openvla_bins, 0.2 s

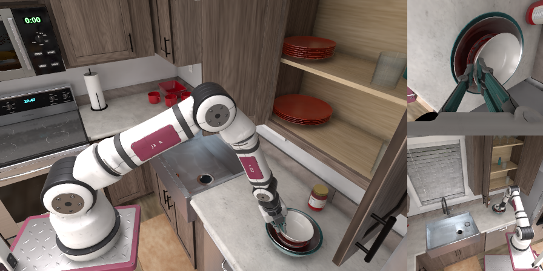R 284 344 933, 37 73 58, 90 -43 -3, 7. Camera 912, -1 -84 -55

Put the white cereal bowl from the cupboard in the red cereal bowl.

128 134 132 128 127 129 0
